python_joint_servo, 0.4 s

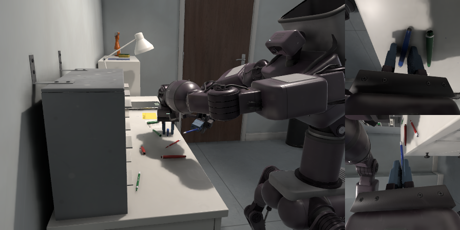R joints 61 70 -55 133 -37 -22 -10, 606 -82 44, 60 80 -9, 14 -22 -96, 5. L joints 115 22 -75 72 81 -87 154, 719 -136 12, -1 0 -100, 98 -19 -1, 26. Torso joints 87. Camera 911 946 392, -18 -95 -27, -98 18 2
right.servo_j([1.063, 1.228, -0.959, 2.316, -0.637, -0.389, -0.176])
right.gripper.move(0.005)
left.servo_j([2.010, 0.386, -1.312, 1.250, 1.416, -1.516, 2.680])
left.gripper.move(0.026)
torso.move(0.087)

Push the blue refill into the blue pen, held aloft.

right.servo_j([1.064, 1.228, -0.959, 2.317, -0.637, -0.389, -0.176])
right.gripper.move(0.000)
left.gripper.move(0.000)
